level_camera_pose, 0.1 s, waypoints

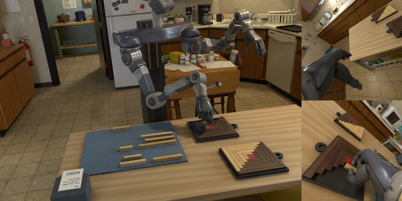R 242 664 1260, 2 100 0, 9 0 -100, 4, tips 18 33 106, 19 59 108, 6 44 66, -10 42 59, -22 40 53. L 567 412 1611, 0 100 0, -42 0 91, 96, tips 15 12 123, 21 -106 124, 4 -106 125, -13 -107 122, -28 -104 102. Base. Camera 696, -3 38 92, 100 8 0
R561666565502600500509500400004t500500500i500500500m500500500r500500500l500500500 L642603653500600500458500591096t500500500i500500500m500500500r500500500l500500500 B500500500

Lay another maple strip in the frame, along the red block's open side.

R562669564502600500509500400000t500502499i500497498m500500501r500499501 B500500501
